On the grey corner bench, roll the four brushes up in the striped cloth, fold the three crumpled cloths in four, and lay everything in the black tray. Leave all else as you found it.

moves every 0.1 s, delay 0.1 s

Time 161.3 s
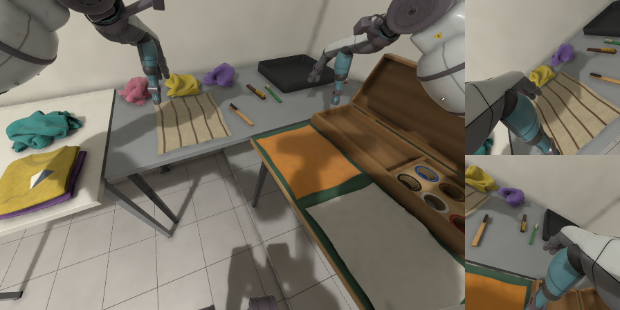C551 R573566373500600500485501599119t521486652i530630654m506630655e653563278 L446556357500600499515499401119t522514652i530370654m506370654e354538278 E491551

hold
E490499
E464497
E431494
E401492
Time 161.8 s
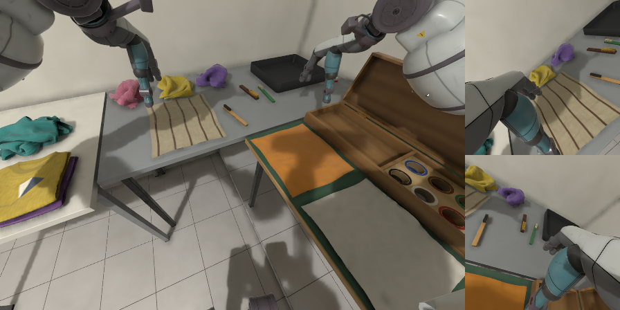C551 R562566378501600500478501597119t521486652i530630654m506630655e649563289 L436556353500600499522499403119t522514652i530370654m506370654e351539267 E487551

E387491
E393492
E420494
hold
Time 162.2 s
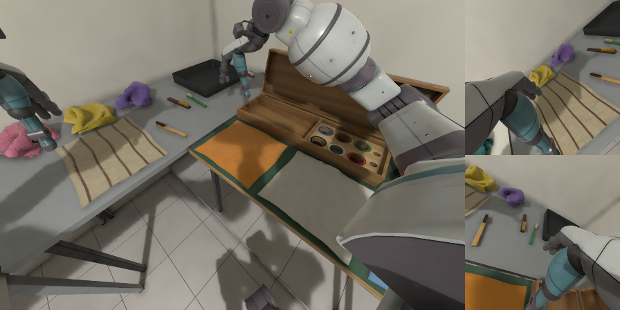C549 R491567391501600500438501578119t521486652i530630654m506630655e608564349 L389557314500600500562499422119t522514652i530370654m506370654e349539199 E461549

hold
hold
hold
hold
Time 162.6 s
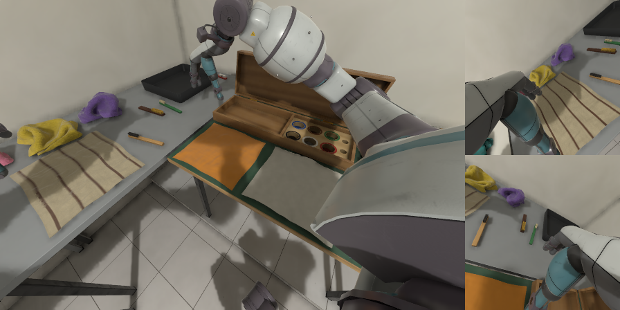C548 R474567389501600500429501571119t521486652i530630654m506630655e594564360 L380557302501600500571499429119t522514652i530370654m506370654e353539183 E455548

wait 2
R500498500 L500498500
R500494500e502492500 L500494500e501507505
R500487500e503483499 L500487500e503509508
R500480500e503477498 L500481499e505504508
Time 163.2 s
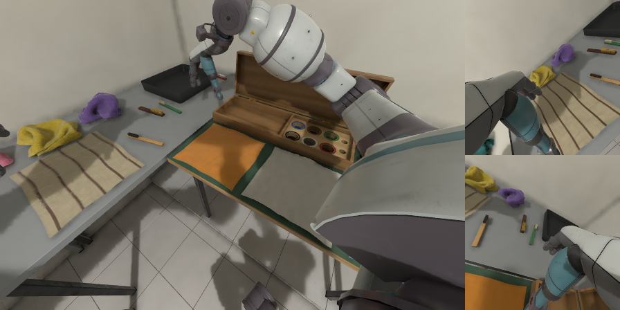C548 R473566389501600500429501571119t521486652i530630654m506630655e594563360 L380556302501600500571499429119t522514652i530370654m506370654e354544185 E455548

R501475499e502474498 L501475499e505497508
R501472499e501473499 L501472500500500501500e505494509
R500470500e499473500 L500470500e505491510
R499474501e500475499 L500474500e504489507
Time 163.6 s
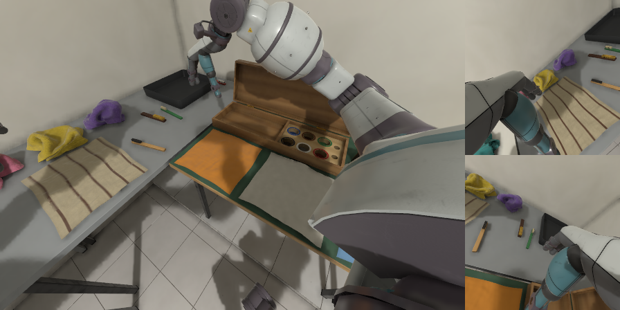C548 R472565391501600500429500571119t521486652i530630654m506630655e592562362 L378554304500600500571500429119t522514652i530370654m506370654e354551191 E455548

R499476500e501476499 L500477500e504487505
R500478500501500501500e502477499 L500478500e504487504
R500479500e502480498 L500479500e504488504
R500479500500500500500e500479499 L500479500e504488504
